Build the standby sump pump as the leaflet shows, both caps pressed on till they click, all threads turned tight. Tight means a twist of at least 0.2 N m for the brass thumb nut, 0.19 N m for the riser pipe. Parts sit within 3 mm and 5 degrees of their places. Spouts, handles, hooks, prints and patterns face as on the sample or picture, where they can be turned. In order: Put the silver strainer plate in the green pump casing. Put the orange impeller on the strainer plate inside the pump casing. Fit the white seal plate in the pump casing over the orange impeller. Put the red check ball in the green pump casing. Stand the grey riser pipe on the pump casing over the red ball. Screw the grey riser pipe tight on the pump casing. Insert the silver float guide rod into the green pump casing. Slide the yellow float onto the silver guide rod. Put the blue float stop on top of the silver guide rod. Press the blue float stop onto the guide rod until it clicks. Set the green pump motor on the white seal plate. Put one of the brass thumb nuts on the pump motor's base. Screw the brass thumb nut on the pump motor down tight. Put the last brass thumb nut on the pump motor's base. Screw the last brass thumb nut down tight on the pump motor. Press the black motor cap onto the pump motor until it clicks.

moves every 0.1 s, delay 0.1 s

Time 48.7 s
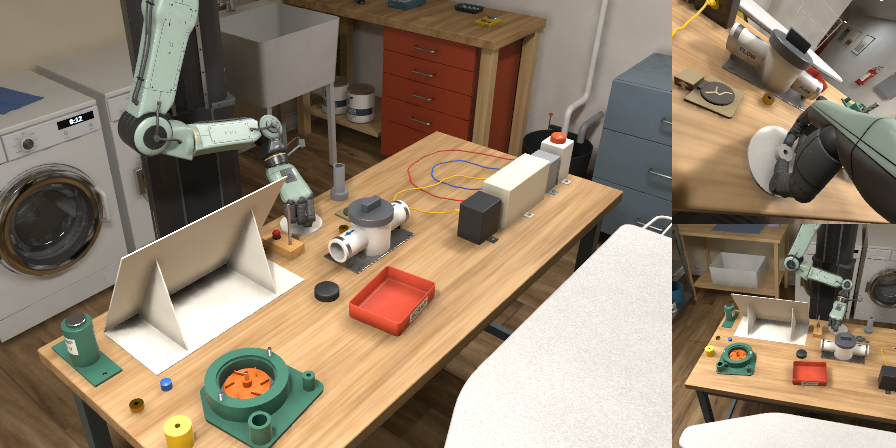C532 R479740640502600496551495414011t522533629i524576631m508553589r487548579e394660615

Rt501509496i502491495m500499496r500500496
R500501500t501513494i502485493
Ri502487494m500500496r500500496
Rt501514495i502486494m500500496r500500497
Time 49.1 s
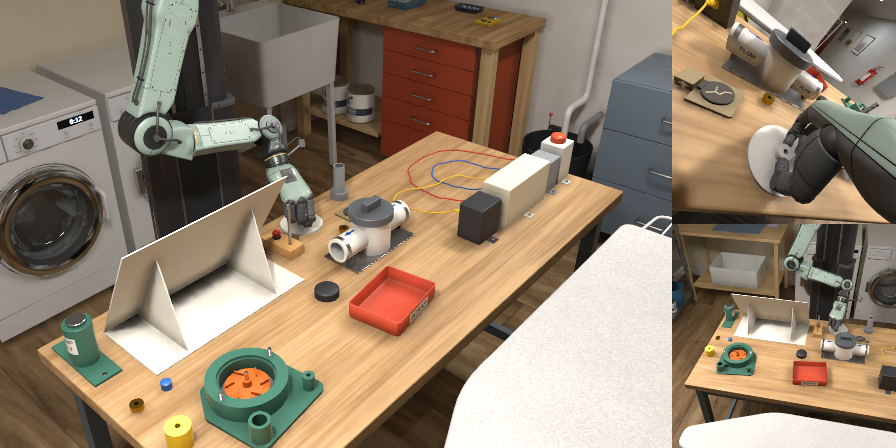C532 R479740640502600496551495414009t522535628i524575630m508552586r487548576e394660615

Rm500500496r500500497
Rm500500496r500501497
R500498500t502514494m500500496r500501497
R500489500
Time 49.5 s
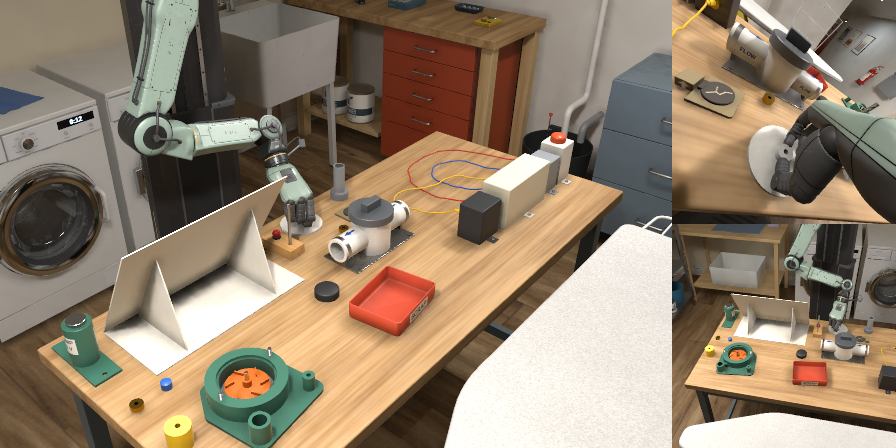C532 R479740640502600496551495414009t522535629i524575630m508552580r487549572e394660615

R500477500m500500496r500501497
R503470498499501500500
R507468496498503499500
R516465491498507498500m500502499r500501498
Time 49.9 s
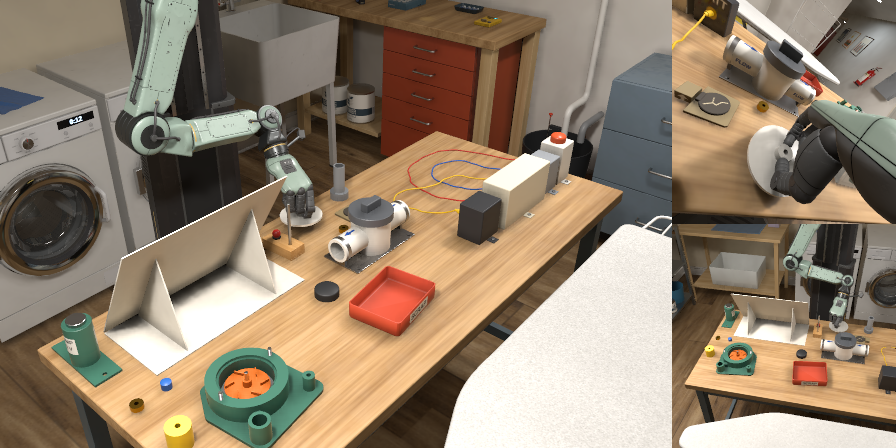C532 R480728639503600495549494413009t522535629i524575630m508552577r487550569e393659615

R525463486497510497500
R530461483496512497500
R531461482496513497500
R532461482496513496500
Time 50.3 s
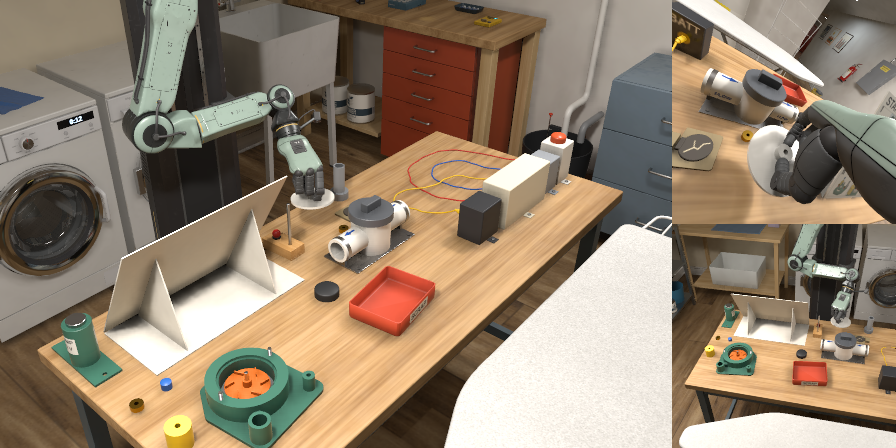C532 R491713633505599491536489407010t522535629i524575630m508554576r487551567e398663627

R531461480496514496500
R527463474496515496500
R522466467497515496500
R513472459498515497500
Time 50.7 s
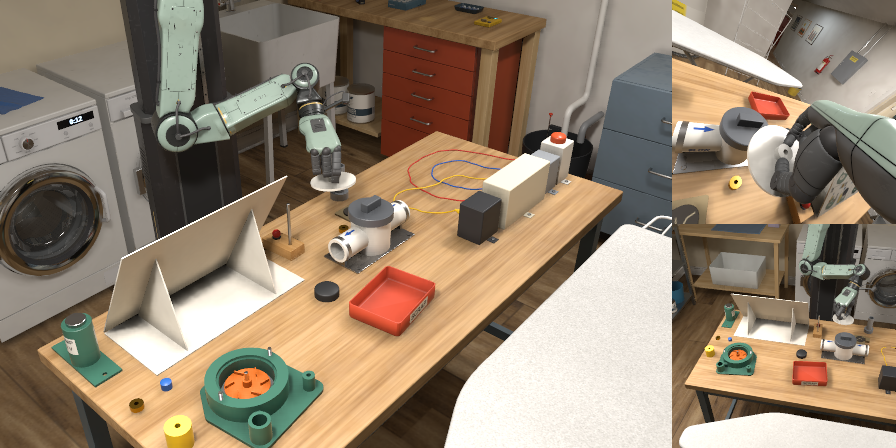C532 R503697622508598485515484402010t522535629i524575630m508554576r487551567e411667637

R504479453499515498500
R495488451500514498500
R488495452501512498500
R485499453502511499500
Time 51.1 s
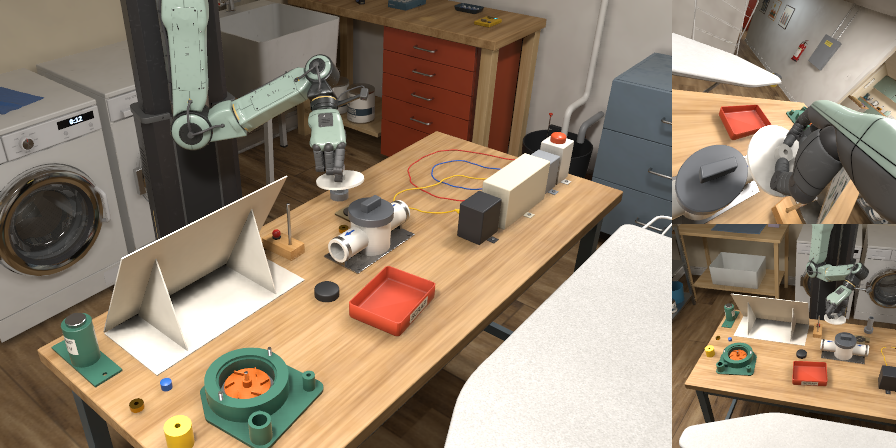C532 R502689599508599485491485401010t522535629i524575630m508554576r487551567e416668642

R483500453502511499500
R483501453501510499500
R483501453501510500500
R483501453502511500500
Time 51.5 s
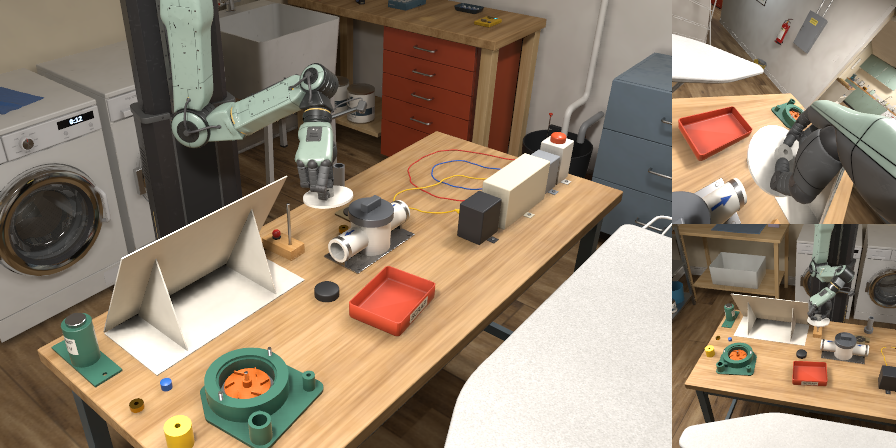C532 R496689582507599488478489403010t522535629i524575630m508554576r487551567e420668644

R483501452502511499500
R482502450502511499500
R482501449502511499500
R483500448502511500500
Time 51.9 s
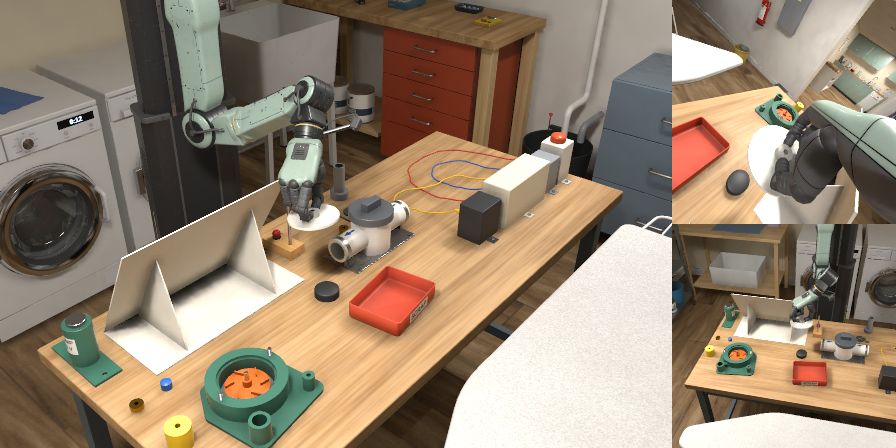C532 R487690561506599492462495408010t522535629i524575630m508554576r487551567e429669640

R485499447503512501500
R489497446504512501500
R493495445504512501500
R497493445505512502500
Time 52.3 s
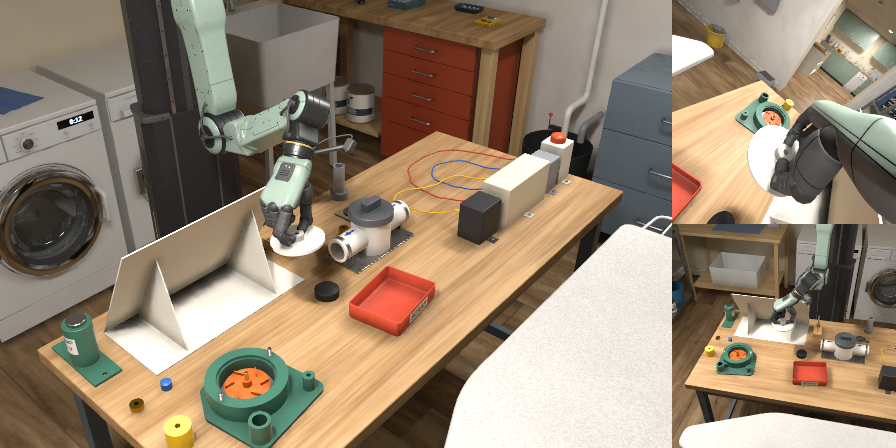C532 R481688535505600498444501417010t522535629i524575630m508554576r487551567e441666624

R501491448505512503500
R503490450505511504500
R503493454505511503500
R502495457505511503500
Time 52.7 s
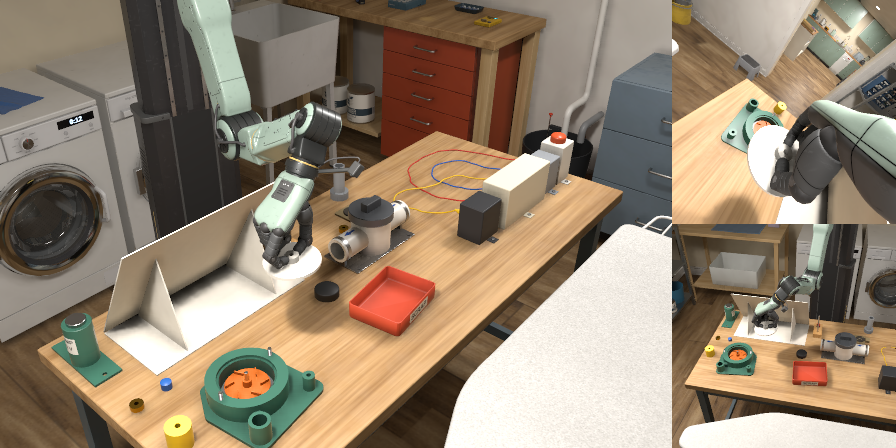C532 R481685513501600507431505428010t522535629i524575630m508554576r487551567e454657601

R497503459503511503500
R490513462501512503500
R484524467499512502500
R478534476496511502500
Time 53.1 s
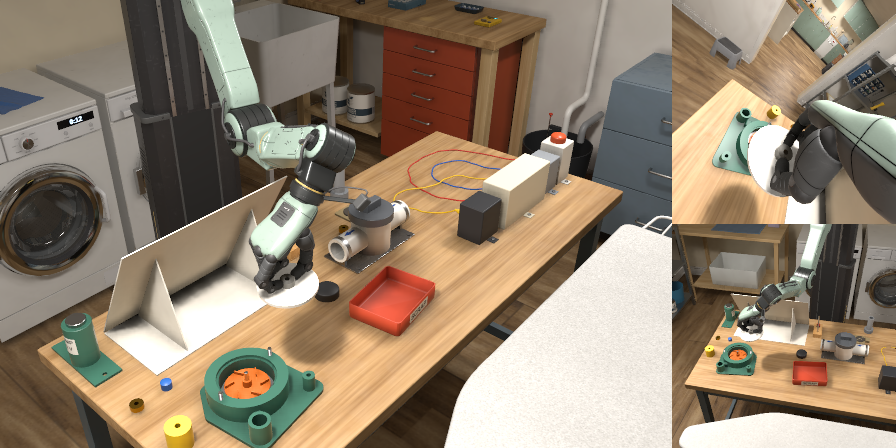C532 R476690497498599511419505442010t522535629i524575630m508554576r487551567e458646586

R474541484494510502500
R472544489493510501500
R472545492493509501500
R476545493493508501500
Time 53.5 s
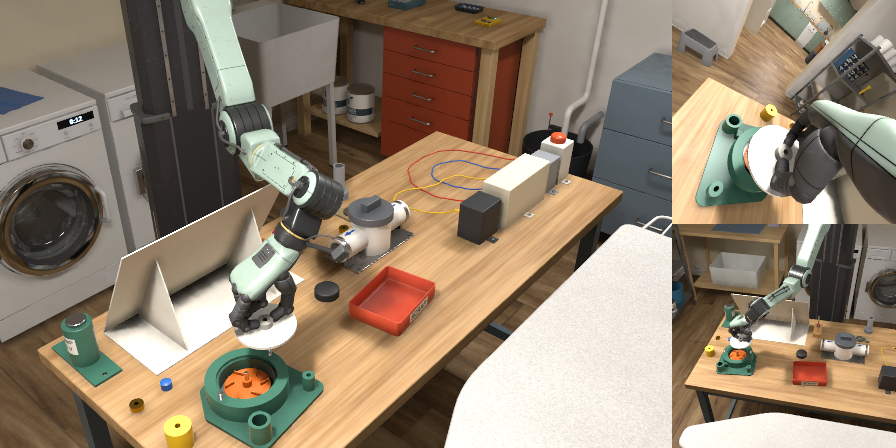C532 R464709491496600503411498455010t522535629i524575630m508554576r487551567e455646584

R481541494495506501500
R489533497497503501500
R497523500498501500500
R500511501
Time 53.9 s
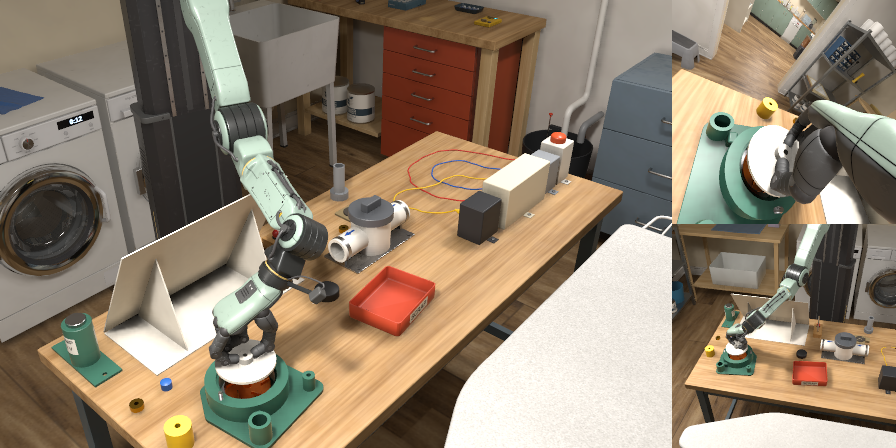C532 R459723489495600499408495461010t522535629i524575630m508554576r487551567e454645581

Rt503514494r500501500
hold
hold
R500501501
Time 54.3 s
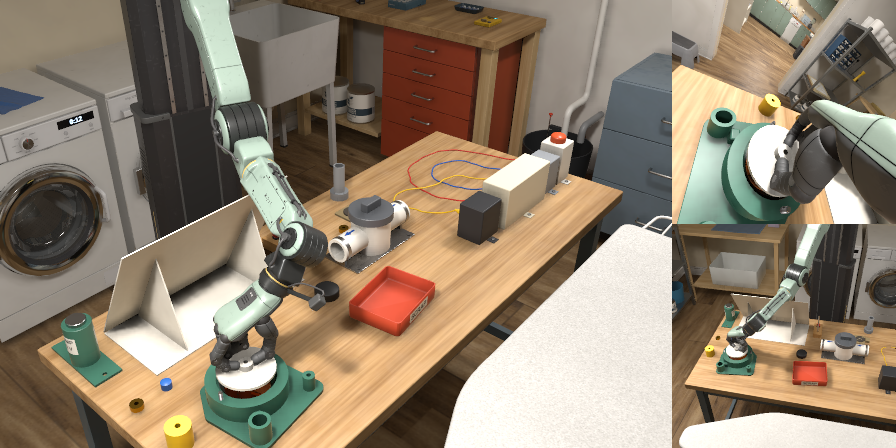C532 R459724489495600498408495460010t523535629i524574630m508554576r487552567e454645581

R499503501501500499500
R499505501501500498500
R499505501
R500505501
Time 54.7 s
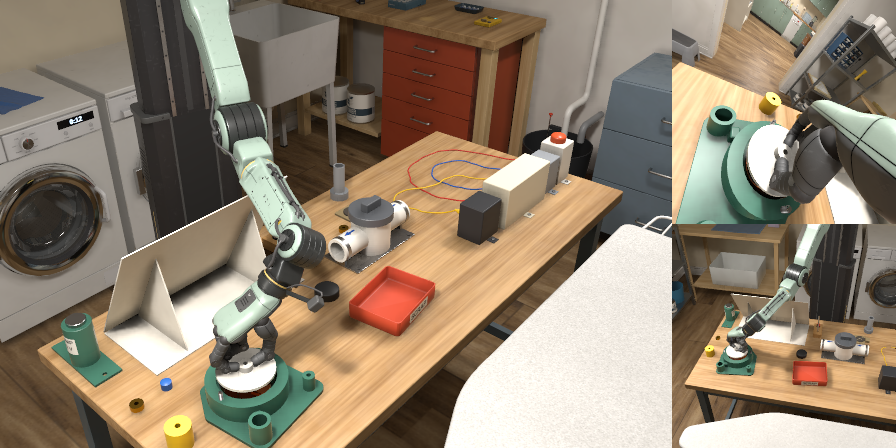C532 R459725489497600499408497460010t523535629i524574630m508554576r487552567e454645581

R500505500
R500505500
R500505500
R500505500
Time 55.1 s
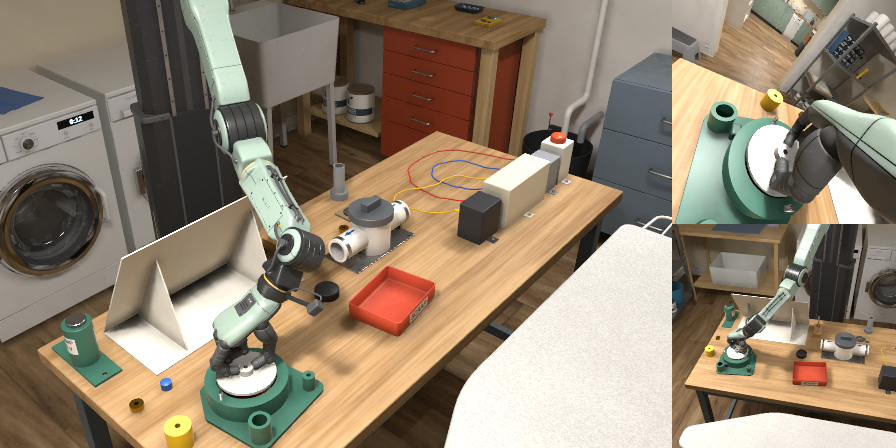C532 R459728489497600499408497460010t523535629i524574630m508554576r487552567e454644580

R500505500
R500505500
R500505500
hold
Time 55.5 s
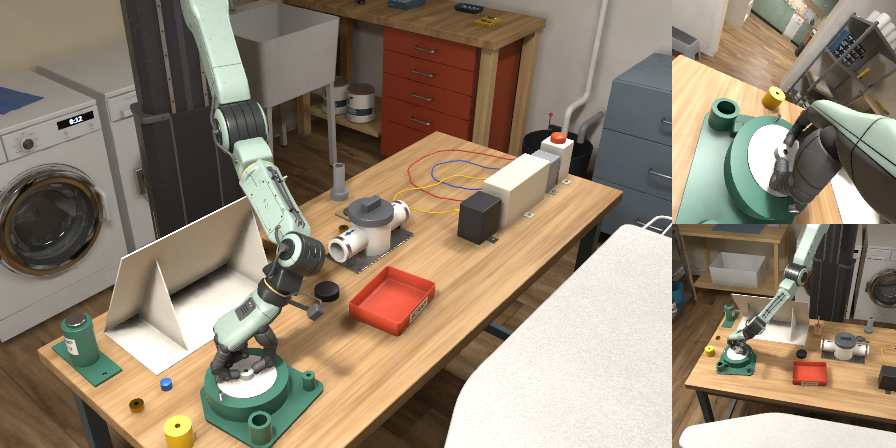C532 R459730489497600499408497460010t523535629i524574630m508554576r487552567e455643579

R500500500
hold
R500500500
hold
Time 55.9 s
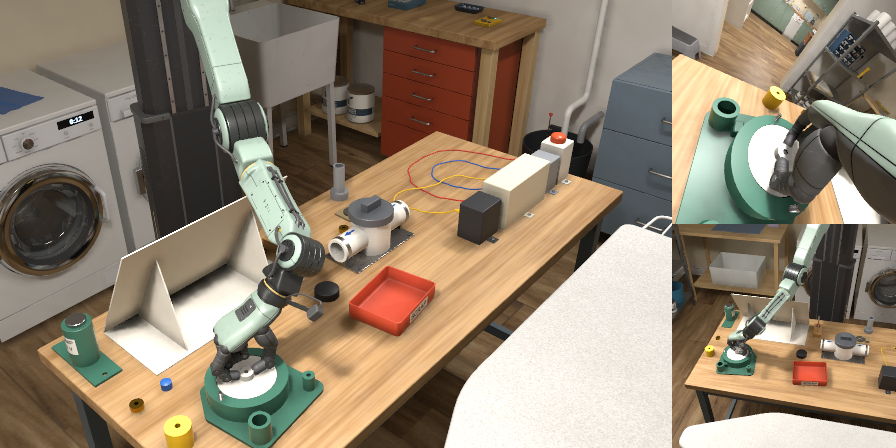C532 R459730489497600499408497460010t523535629i524574630m508554576r487552567e454643579

hold
hold
R500500501500499500500t501513494i502488495
Rt501506498i501494498
R500500500500499500500t500499500i500499500
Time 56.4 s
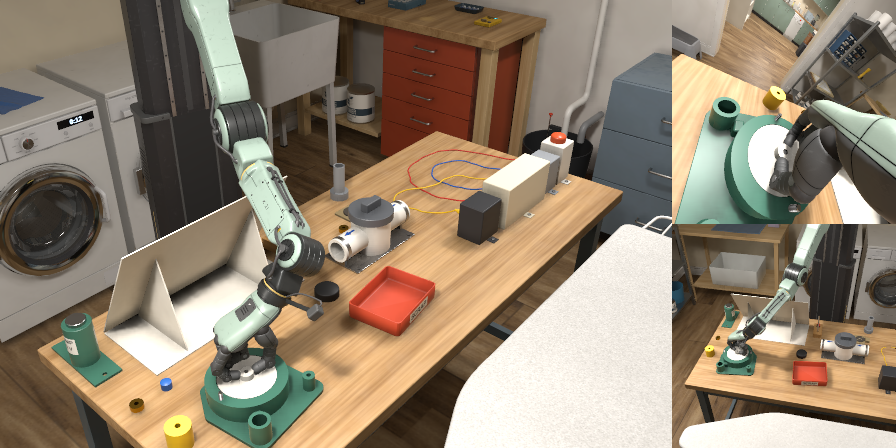C532 R459730489497600499409497459010t523535629i524575630m508554576r487552567e454644580

R500500500i500501500
Rt500499500
R500500500t500499500i500501500
Rt500498500i500502500
Rt500493501i499507499m500499502r500499502
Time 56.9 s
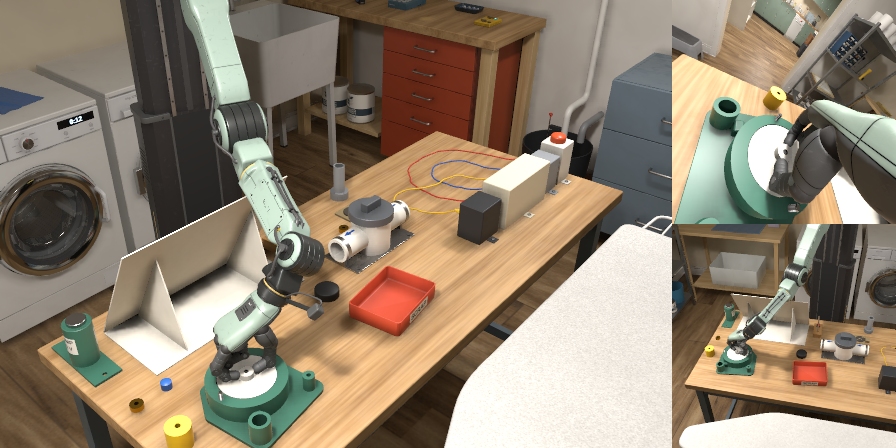C532 R459730489497600499409497459014t523533629i523577631m508554576r487552567e454644580

Rt500491500i499510499m500499506r500498506
Rt499495499i499507500m500498509
R500499500m500499509r500499506
R500492500t499502499m500500507r500499506
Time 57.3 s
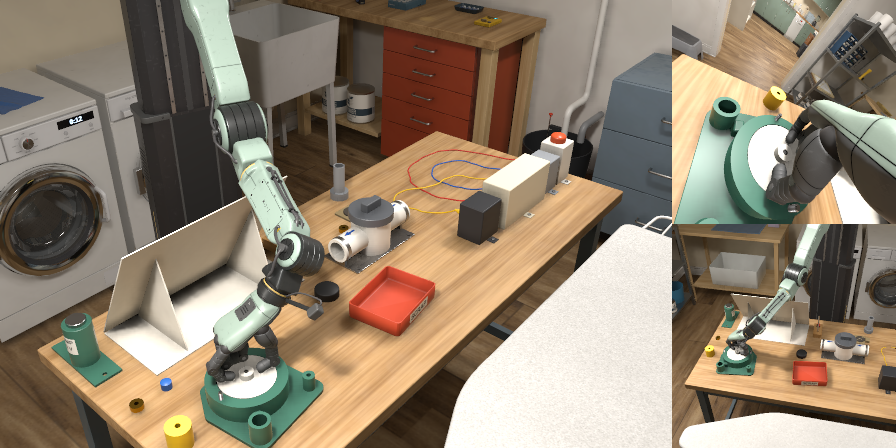C532 R459729489497600499409497459024t522526629i522586630m508552586r487550574e454644580

R500484501t500502500i500499500r500499506
R500478501m500500503r500499504
R500475500
R500478500m500500501
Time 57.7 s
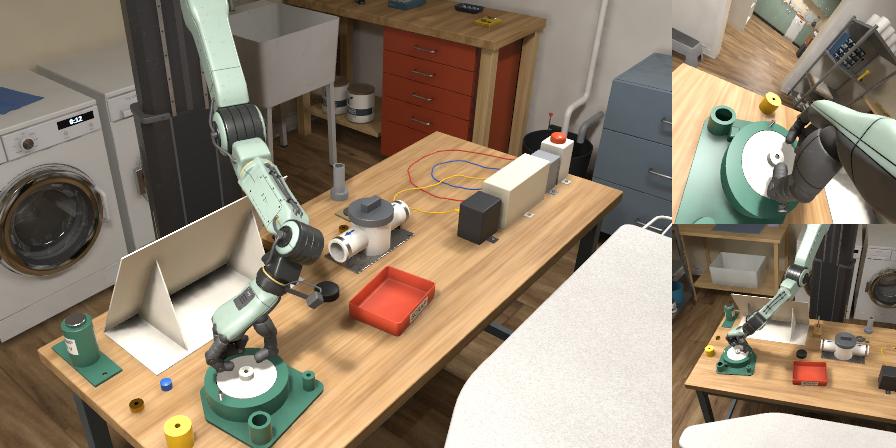C532 R459721490498600499409497459022t522527629i522585630m508552589r487549579e453647584

R500484500
R500493500
hold
hold
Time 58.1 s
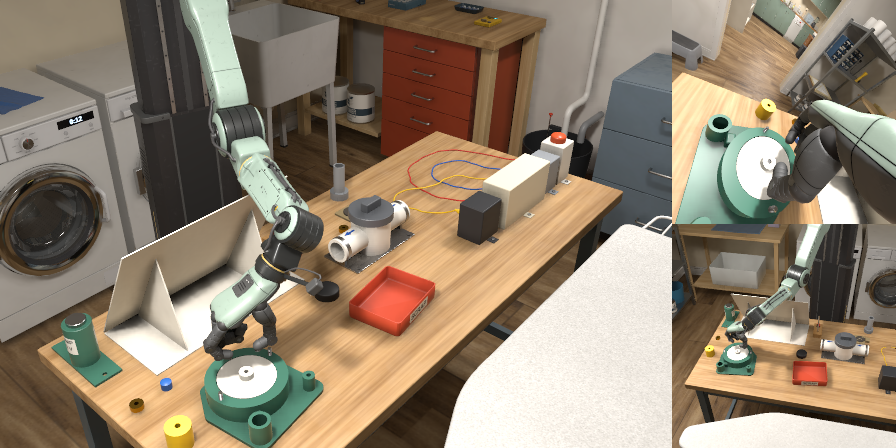C532 R459717489497600499409497459022t522528629i522585630m508552590r487549579e452647584

Rt500499501i500501502
Rt500494509i498508511
Rt500481518i497523518
Rt499468518i498530516
Rt500466510i499529507
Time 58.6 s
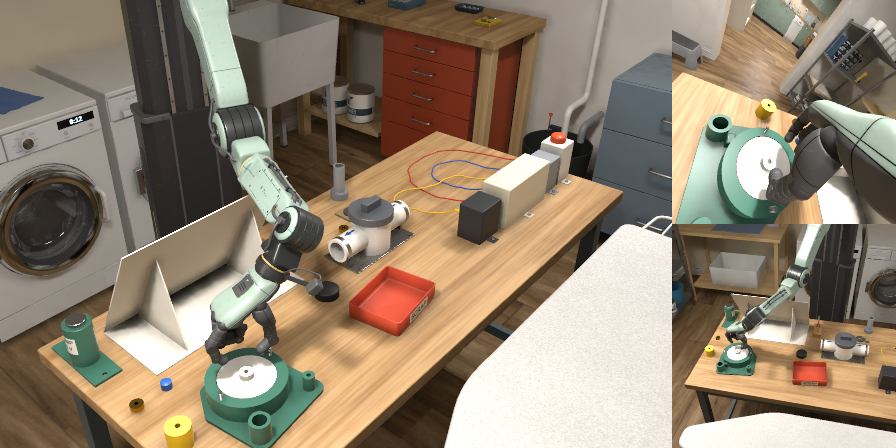C532 R459717489497600499409497459051t522510646i519607648m508552590r487549579e452647584

R500499500t498478501
Rt498490499i500508499
hold
hold
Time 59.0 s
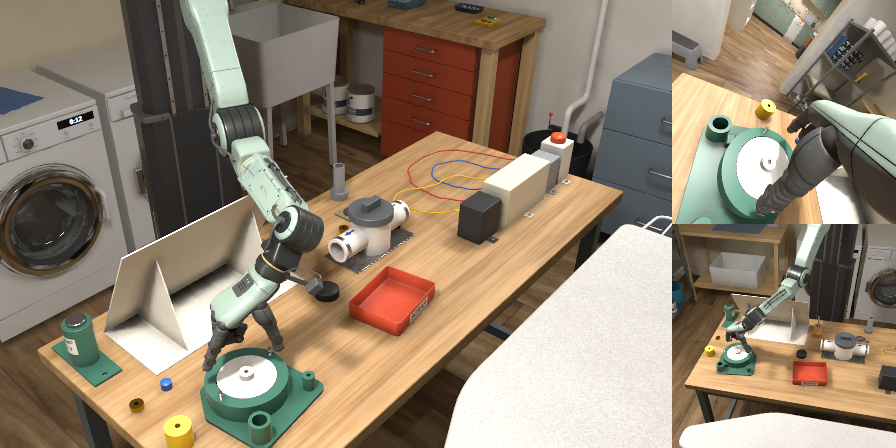C532 R459716489497600499409497459082t520487648i519624649m508552590r487549579e452647584

B498500500
B491500500
B484500500
B486500500
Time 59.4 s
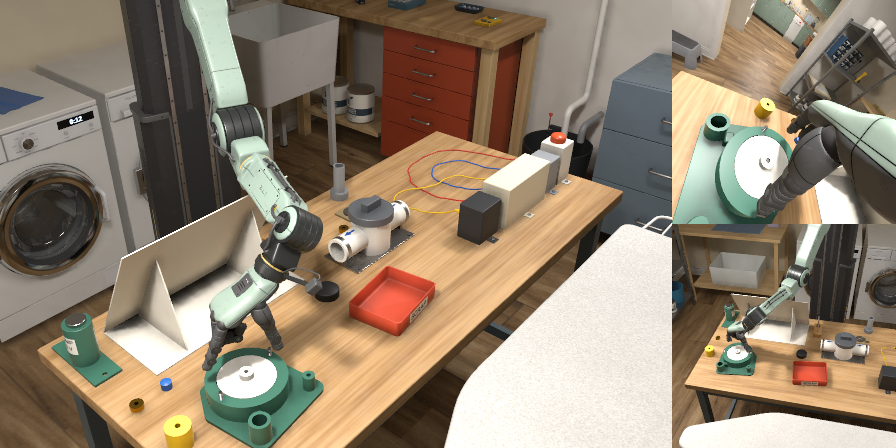C532 R457717492497600500409497459081t520487648i519623649m508552590r487549579e451647587

hold
hold
R502504496
hold
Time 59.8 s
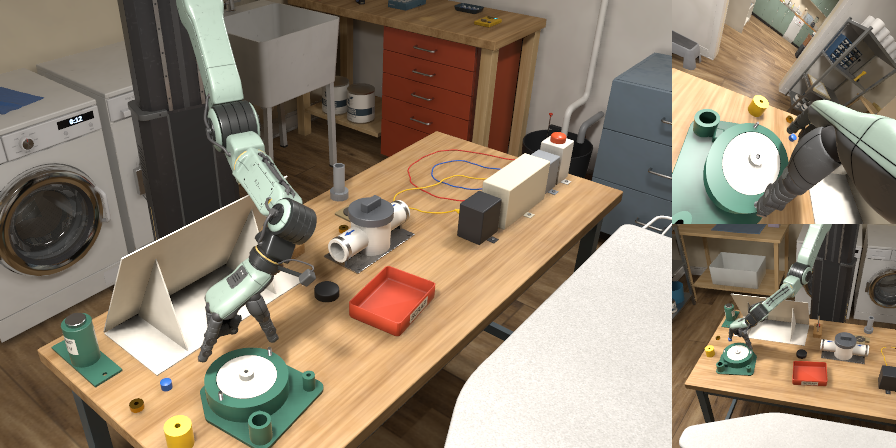C532 R456717493497600500409497459081t520487648i519623649m508552590r487549579e450647589

hold
hold
hold
hold
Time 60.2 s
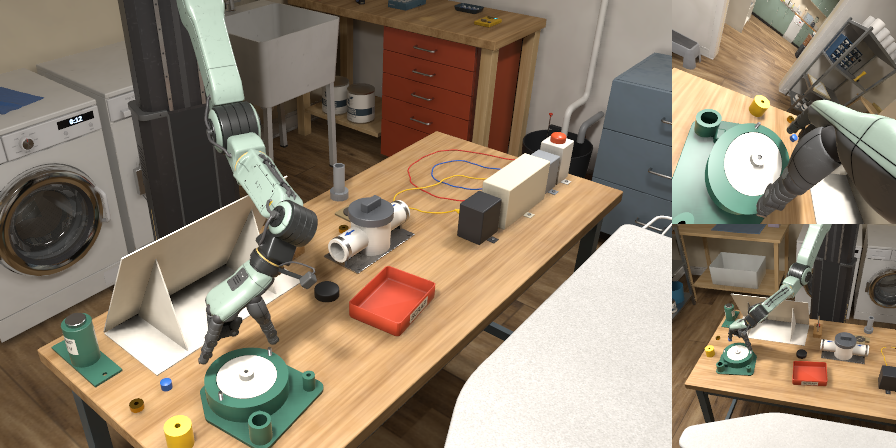C532 R456716494497600499409497459081t520487648i519623649m508552590r487549579e450647589

hold
hold
hold
hold
